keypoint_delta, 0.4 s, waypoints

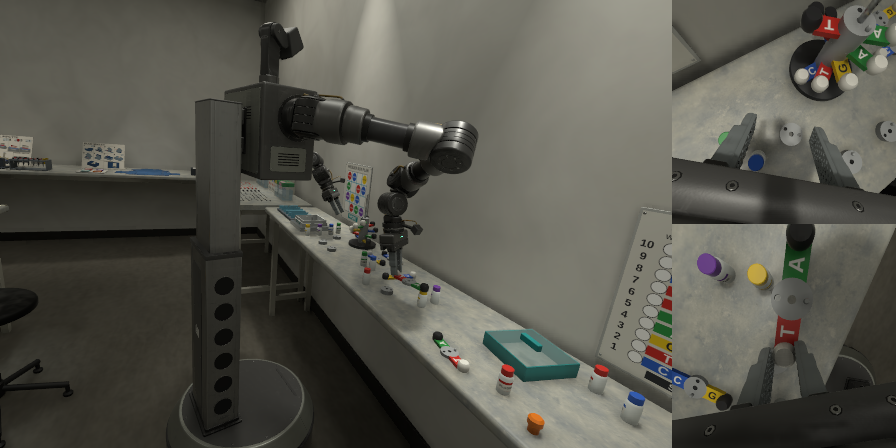R 224 369 982, 17 98 -11, -56 0 -83, 24. L 47 331 1643, 52 84 -18, -34 1 -94, 58. Base. Camera 467, 2 24 97, 100 -9 0

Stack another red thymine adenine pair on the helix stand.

R495449574487500522532500526 L500500500 B500500500
